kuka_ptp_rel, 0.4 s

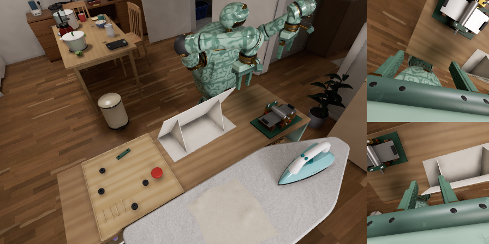R joints 154 34 -120 81 -93 124 -4, 509 -232 329, 0 0 -100, 1 -100 0, 42. L joints 147 32 -95 98 -95 128 39, 416 128 333, 0 0 -100, 26 -96 0, 94. Torso joints 239. Base. Camera 1051 -810 889, -62 31 -72, 50 86 -6

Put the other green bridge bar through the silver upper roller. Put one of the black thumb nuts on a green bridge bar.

R: PTP_REL {A1 -0.01, A2 -0.05, A3 0.01, A4 -0.02, A5 0.01, A6 0.01, A7 0.02}
L: PTP_REL {A1 0.00, A2 0.05, A3 -0.01, A4 0.02, A5 -0.01, A6 0.00, A7 -0.02}
SET_base({forward -3.3, left -58.5, turn_left 0.00})
